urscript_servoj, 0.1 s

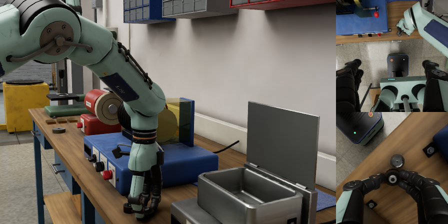R joints -15 62 7 72 -49 67 -25, 675 -1 22, 0 0 -100, 71 71 0, 33, tips 0 -28 176, 15 27 178, -15 27 178. L joints -32 20 -4 72 -57 119 78, 521 108 454, 0 0 -100, 0 -100 0, 152, tips 0 92 177, 15 -91 178, -15 -91 178. Torso joints 524. Camera 326 -810 433, 45 88 -18, 89 -45 1
servoj([-0.2665, 1.0760, 0.1301, 1.2648, -0.8582, 1.1739, -0.4304]) # right
rq_move(200) # right
set_thumb([0.000, -0.028, 0.176]) # right
set_index([0.015, 0.027, 0.178]) # right
set_middle([-0.015, 0.027, 0.178]) # right
servoj([-0.5630, 0.3561, -0.0623, 1.2650, -0.9933, 2.0848, 1.3552]) # left
rq_move(0) # left
set_thumb([0.000, 0.092, 0.177]) # left
set_index([0.015, -0.091, 0.178]) # left
set_middle([-0.015, -0.091, 0.178]) # left
set_torso([0.524])

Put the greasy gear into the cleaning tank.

servoj([-0.2641, 1.0774, 0.1312, 1.2667, -0.8574, 1.1671, -0.4287]) # right
rq_move(227) # right
set_thumb([0.000, -0.013, 0.172]) # right
set_index([0.015, 0.016, 0.175]) # right
set_middle([-0.015, 0.016, 0.175]) # right
servoj([-0.5627, 0.3566, -0.0625, 1.2639, -0.9937, 2.0857, 1.3542]) # left
